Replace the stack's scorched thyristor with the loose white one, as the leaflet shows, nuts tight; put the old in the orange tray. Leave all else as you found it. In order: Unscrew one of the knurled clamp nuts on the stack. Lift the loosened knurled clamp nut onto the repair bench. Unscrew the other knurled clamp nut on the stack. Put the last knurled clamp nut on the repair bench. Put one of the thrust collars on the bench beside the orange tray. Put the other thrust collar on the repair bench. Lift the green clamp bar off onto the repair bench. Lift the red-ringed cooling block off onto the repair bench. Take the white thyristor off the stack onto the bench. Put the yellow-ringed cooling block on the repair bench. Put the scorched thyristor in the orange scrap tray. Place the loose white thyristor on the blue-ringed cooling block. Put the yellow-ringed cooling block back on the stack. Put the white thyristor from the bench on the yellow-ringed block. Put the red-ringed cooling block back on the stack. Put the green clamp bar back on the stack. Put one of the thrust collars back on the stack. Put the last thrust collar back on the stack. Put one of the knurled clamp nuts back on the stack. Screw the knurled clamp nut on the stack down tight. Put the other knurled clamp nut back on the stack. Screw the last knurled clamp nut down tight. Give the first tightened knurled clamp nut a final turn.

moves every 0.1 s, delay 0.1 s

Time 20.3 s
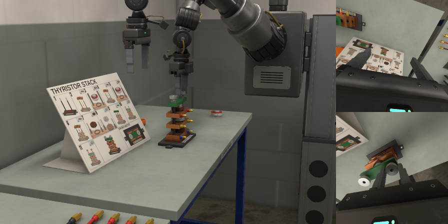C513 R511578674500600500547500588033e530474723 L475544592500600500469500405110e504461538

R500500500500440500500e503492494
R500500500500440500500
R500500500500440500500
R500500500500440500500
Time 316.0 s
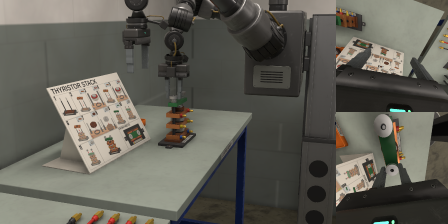C513 R504579653500600500595500469033e521487707 L475544593500600500469500405110e504461539

R500500500500509500500
hold
hold
hold
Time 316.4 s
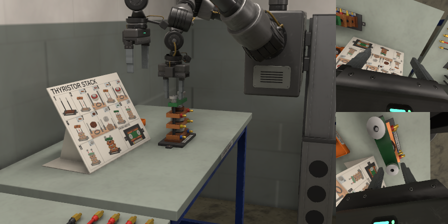C513 R504579653500600500591500458048e520488708 L475544593500600500469500405110e504461539

R500491500
R500480500500500500540
R500463501500500500540e515464501
R502453504500500500540e520456503
R506446514500500500540e524456513
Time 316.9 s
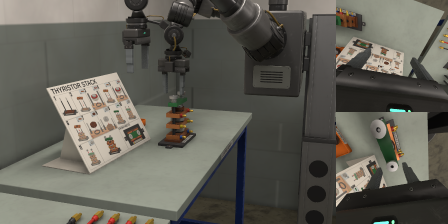C513 R504572653500600500591500458063e523483708 L475544593500600500469500405110e504461539

R510450524500500500533e524466525
R512458535e528466532
R513466541e531467534
R512476535e526476529
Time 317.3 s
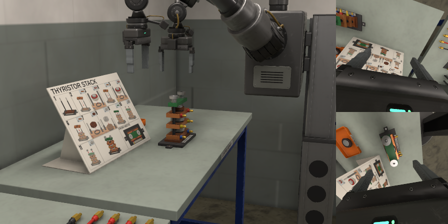C513 R507552661499600500591501458110e533467716 L475544592500600500469500405110e504461539

R509484524e518487521
R505492512
hold
hold
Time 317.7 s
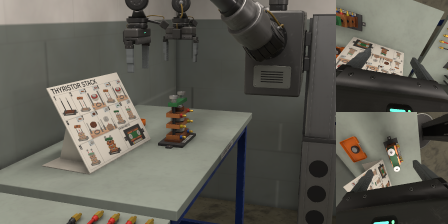C513 R510545671499600500591501458110e541460725 L475544593500600500469500405110e504461539

hold
hold
hold
hold
